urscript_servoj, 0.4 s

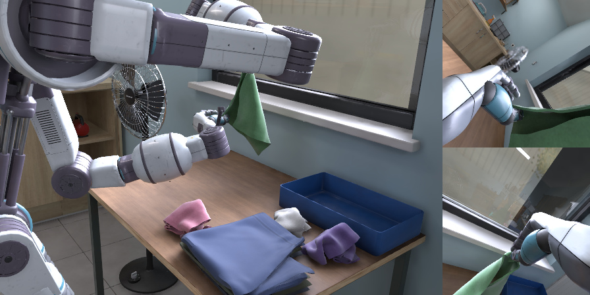R joints 95 14 -79 105 21 -104 85, 732 130 449, 41 -8 -91, 90 -16 42, 0, tips 20 46 154, 28 60 154, 6 60 154. L joints 24 7 -29 102 -79 -92 162, 675 222 247, 92 40 0, 40 -92 0, 31, tips 21 -32 153, 30 -83 154, 6 -83 154. Torso joints 537. Base. Camera -205 -988 619, 56 77 -31, 81 -59 2
servoj([1.6588, 0.2380, -1.3784, 1.8331, 0.3631, -1.8160, 1.4830]) # right
rq_move(255) # right
set_thumb([0.020, 0.046, 0.154]) # right
set_index([0.028, 0.060, 0.154]) # right
set_middle([0.006, 0.060, 0.154]) # right
servoj([0.4236, 0.1145, -0.5133, 1.7820, -1.3836, -1.6057, 2.8321]) # left
rq_move(188) # left
set_thumb([0.021, -0.032, 0.153]) # left
set_index([0.030, -0.083, 0.154]) # left
set_middle([0.006, -0.083, 0.154]) # left
set_torso([0.537])
set_base([0.000, 0.000, 0.0000])

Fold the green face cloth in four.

set_thumb([0.025, 0.076, 0.141]) # right
set_index([0.029, 0.041, 0.146]) # right
set_middle([0.007, 0.053, 0.150]) # right
servoj([0.4198, 0.1007, -0.5218, 1.7951, -1.4018, -1.6222, 2.8157]) # left
rq_move(213) # left
set_thumb([0.022, -0.037, 0.153]) # left
set_index([0.030, -0.077, 0.154]) # left
set_middle([0.006, -0.077, 0.154]) # left
set_base([0.000, 0.000, 0.0001])
